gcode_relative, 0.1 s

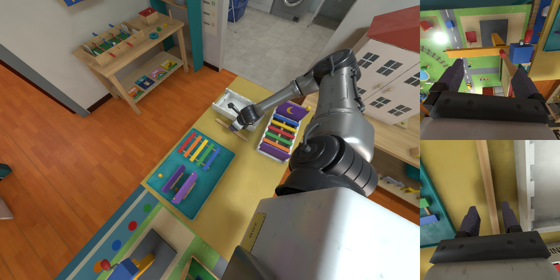R 313 -502 71, 34 -3 -94, -10 -100 0, 44. L 349 383 329, 8 -5 -100, -28 -96 2, 94. Base. Head -57 64. Camera 194 -52 794, 24 -36 -90, -84 -55 0

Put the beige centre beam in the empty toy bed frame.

T1 G91 G1 X2.5 Y-0.9 Z-8.0
